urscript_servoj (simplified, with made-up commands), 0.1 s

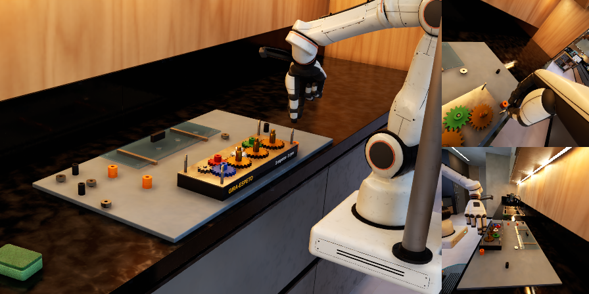R joints 14 -18 132 -56 60 62, 436 -196 157, 0 -1 -100, 35 -94 1, 8, tips 21 53 176, 34 81 178, 9 82 178, -14 60 80, -31 59 73. Torso joints 526. Base. Camera -362 1471 736, 50 -79 -36, -83 -55 5
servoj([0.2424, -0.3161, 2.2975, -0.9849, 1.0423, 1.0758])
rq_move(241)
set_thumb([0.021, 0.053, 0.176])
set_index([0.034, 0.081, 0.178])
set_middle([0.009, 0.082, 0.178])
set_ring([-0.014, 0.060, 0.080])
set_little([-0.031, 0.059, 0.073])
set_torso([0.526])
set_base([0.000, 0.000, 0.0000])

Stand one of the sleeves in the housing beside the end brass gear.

servoj([0.2377, -0.3037, 2.3116, -0.9902, 1.0223, 1.1069])
rq_move(255)
set_thumb([0.022, 0.061, 0.174])
set_index([0.033, 0.076, 0.176])
set_middle([0.009, 0.078, 0.176])
set_ring([-0.014, 0.060, 0.079])
set_little([-0.030, 0.059, 0.073])
set_base([0.000, 0.000, 0.0001])
